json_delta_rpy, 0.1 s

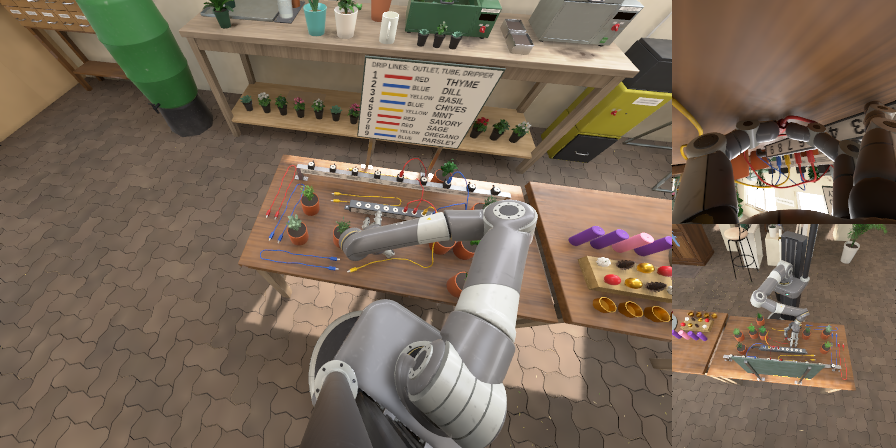R 446 259 10, 66 -19 -73, 46 87 19, 7, tips 0 -18 157, 30 109 169, 0 12 159, -30 107 171. Base. Head 35 61. Camera -7 194 859, 40 28 -87, 57 -82 0

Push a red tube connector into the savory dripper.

{"arm": {"grip": 0.00, "index": {"index_x": 0.0, "index_y": -2.4, "index_z": 1.5}, "ring": {"ring_x": 0.0, "ring_y": -2.1, "ring_z": 1.0}}}
